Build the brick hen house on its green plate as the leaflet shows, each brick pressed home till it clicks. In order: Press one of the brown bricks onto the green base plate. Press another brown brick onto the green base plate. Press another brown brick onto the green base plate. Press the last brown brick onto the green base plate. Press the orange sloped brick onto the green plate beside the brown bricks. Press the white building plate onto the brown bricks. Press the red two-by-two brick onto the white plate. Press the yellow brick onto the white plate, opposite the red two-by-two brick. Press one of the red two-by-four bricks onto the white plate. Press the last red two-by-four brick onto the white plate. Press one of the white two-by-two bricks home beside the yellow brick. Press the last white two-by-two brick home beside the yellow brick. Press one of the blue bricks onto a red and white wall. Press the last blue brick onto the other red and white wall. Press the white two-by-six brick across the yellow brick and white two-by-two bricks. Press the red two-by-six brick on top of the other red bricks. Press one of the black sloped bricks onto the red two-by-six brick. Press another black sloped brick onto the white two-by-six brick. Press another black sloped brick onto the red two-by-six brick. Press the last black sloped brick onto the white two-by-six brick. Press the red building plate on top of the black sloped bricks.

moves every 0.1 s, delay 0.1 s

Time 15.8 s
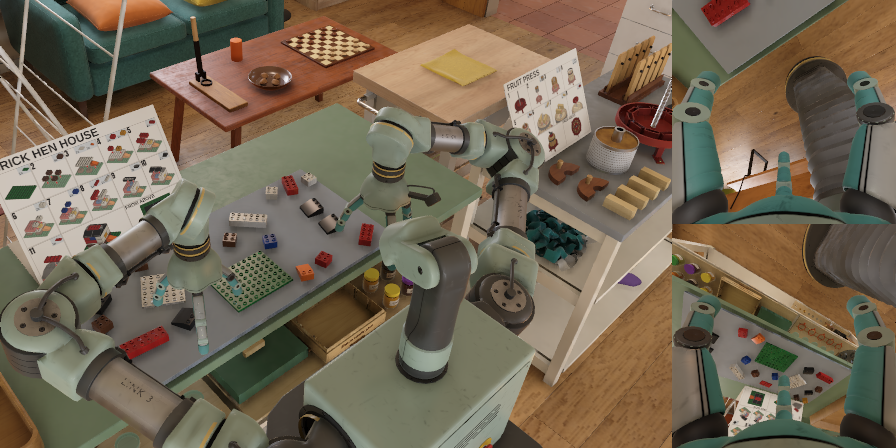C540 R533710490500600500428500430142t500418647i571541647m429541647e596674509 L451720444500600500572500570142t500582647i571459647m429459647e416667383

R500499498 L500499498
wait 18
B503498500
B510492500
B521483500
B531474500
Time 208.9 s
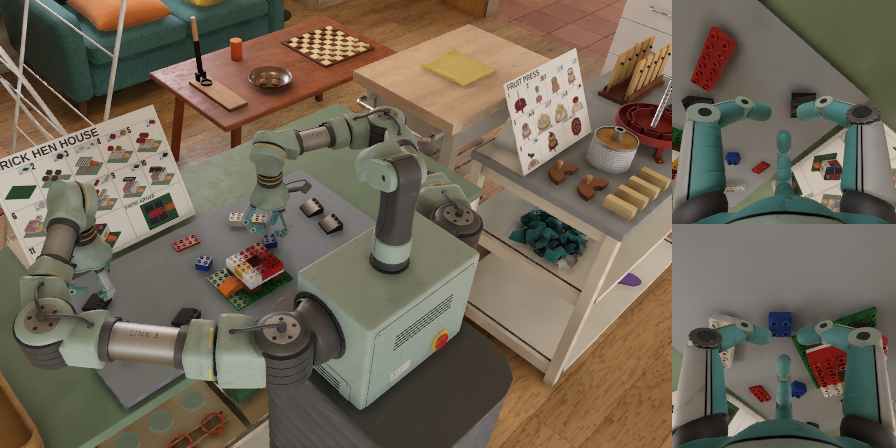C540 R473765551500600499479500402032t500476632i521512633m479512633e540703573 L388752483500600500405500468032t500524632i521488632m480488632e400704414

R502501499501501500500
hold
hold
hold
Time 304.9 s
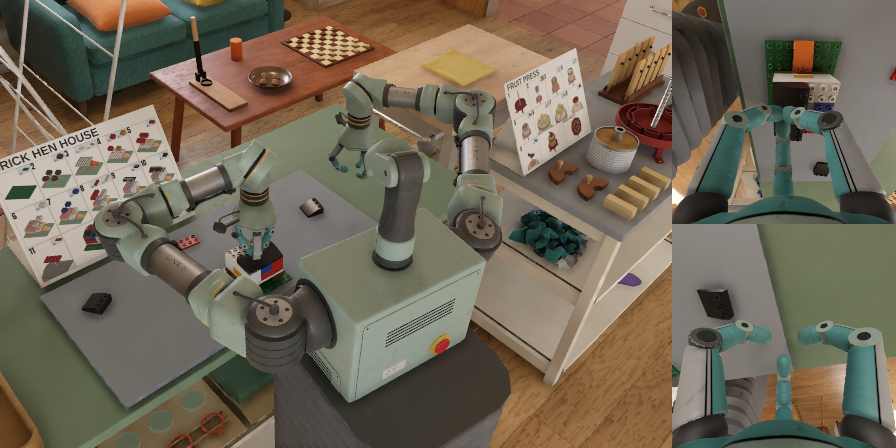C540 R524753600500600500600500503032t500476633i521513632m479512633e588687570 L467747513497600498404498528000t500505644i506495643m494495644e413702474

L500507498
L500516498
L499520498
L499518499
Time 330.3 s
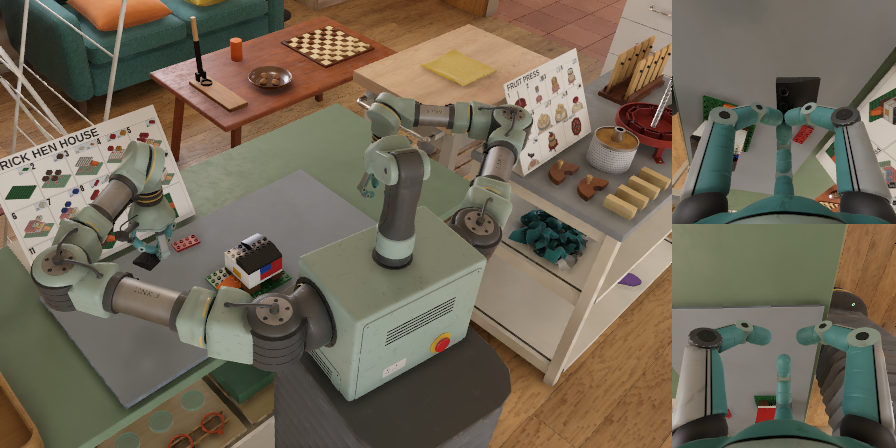C540 R539752578500600500522500402031t500476632i520512633m480512633e609693566 L418745508500600500400500495003t500510633i509495633m492495633e398699442

L563493519500513500500
L563496519500513499500
L562499519500513499500
L558502518500512499500
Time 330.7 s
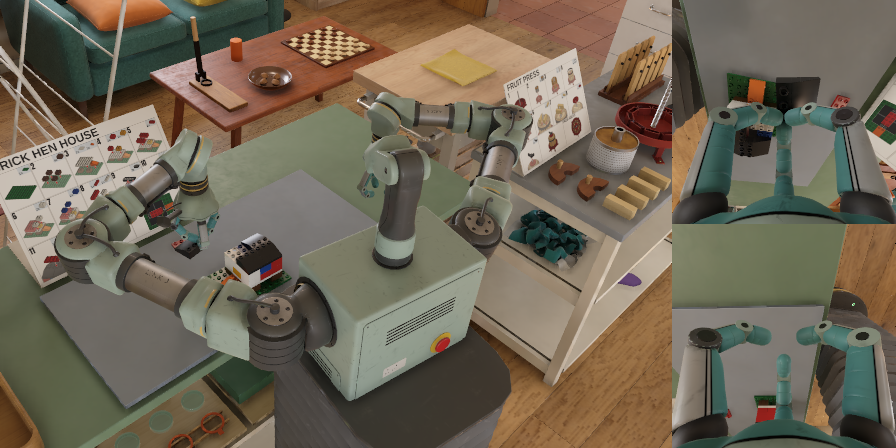C540 R539752578500600500522500402031t500476632i520512633m480512633e609693566 L443743516500600500401500513003t500510633i509495633m492495633e406698461

L551504515500511500500
L539506511500509500500
L528508507500507500500i487509488
L516508504501505499500
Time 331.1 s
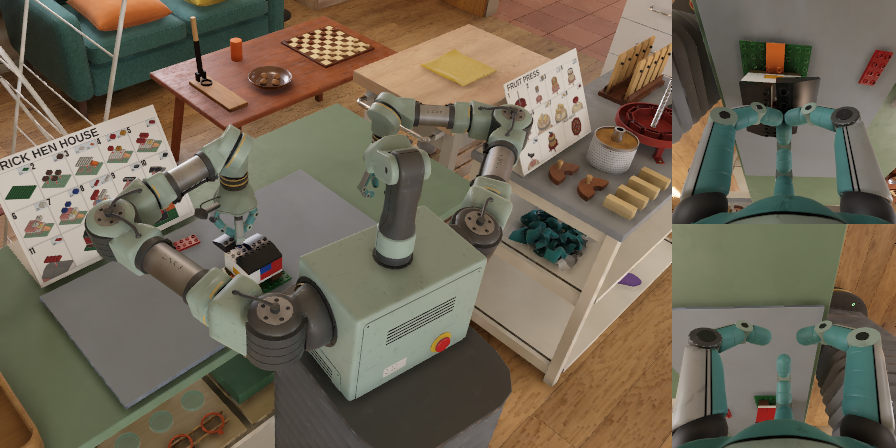C540 R539752578500600500522500402031t500476632i520512633m480512633e609693566 L458744522499600500403500525003t500510633i509495633m492495633e412698471

L508506501501503499500
hold
L500500499
hold
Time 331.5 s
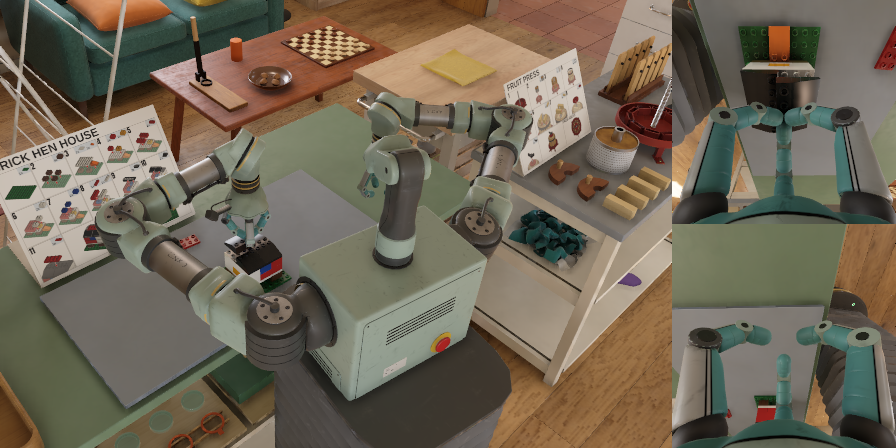C540 R539752578500600500522500402031t500476632i520512633m480512633e609693566 L463747523500600500404500529003t500510633i509495633m492496633e414700474

hold
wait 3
L499499498
L499499497
hold
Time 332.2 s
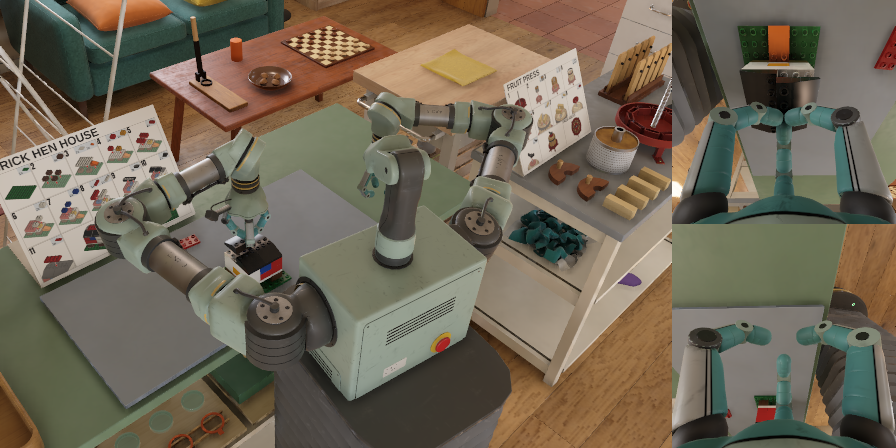C540 R539752578500600500522500402031t500476632i520512633m480512633e609693566 L463747523500600500404500529003t500510633i509495633m492496633e414700474

hold
hold
L498501499500500503500
L497503499501499505500
L498505498501499505500
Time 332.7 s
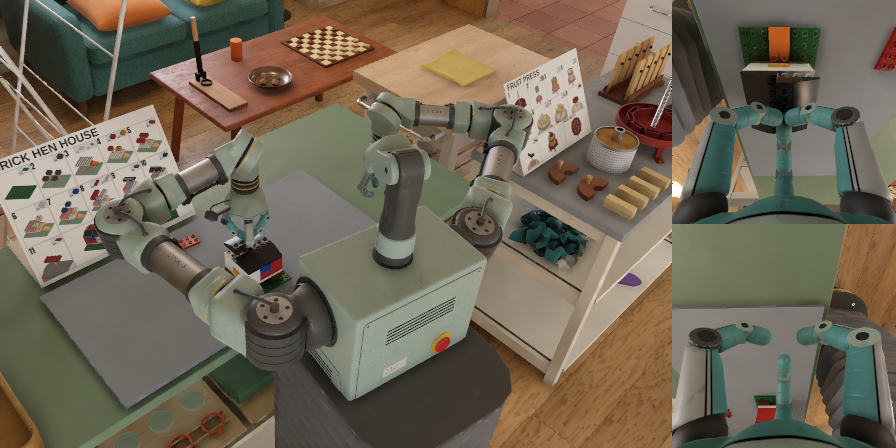C540 R539752578500600500522500402031t500476632i520512633m480512633e609693566 L462748523499600500404499529003t500510633i509495633m492496633e414700474

L499507498
L500508498
L500509498
L500507498
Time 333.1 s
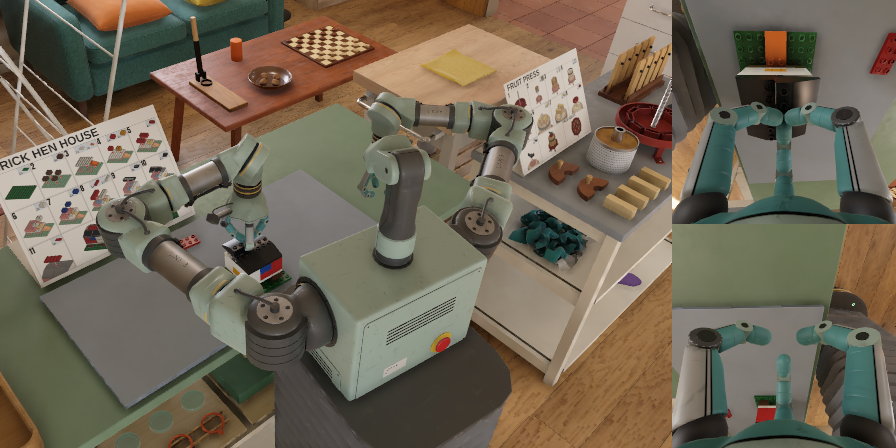C540 R539752578500600500522500402031t500476632i520512633m480512633e609693566 L462750523495600501404495528003t500510633i509495633m492496633e414701475

L500505499
L500502499
hold
hold
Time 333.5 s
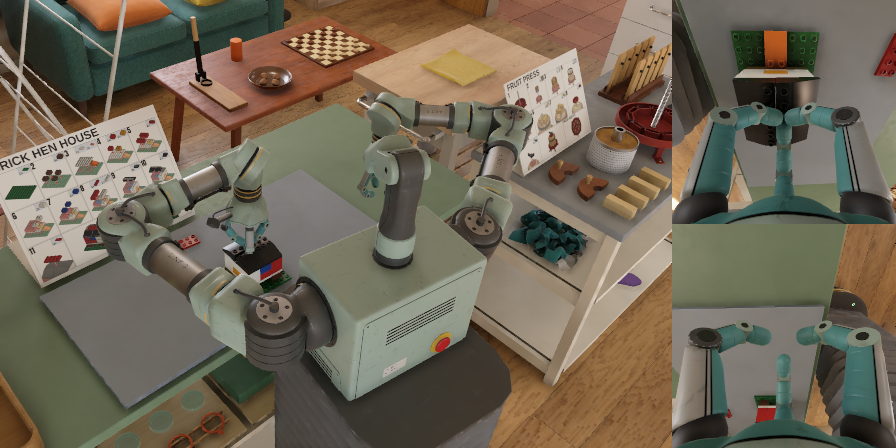C540 R539752578500600500522500402031t500476632i520512633m480512633e609693566 L462752523495600501404495528003t500510633i509495633m492496633e414702475

hold
Lt500489492m512508490
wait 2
L501499499
L502500499500500501500
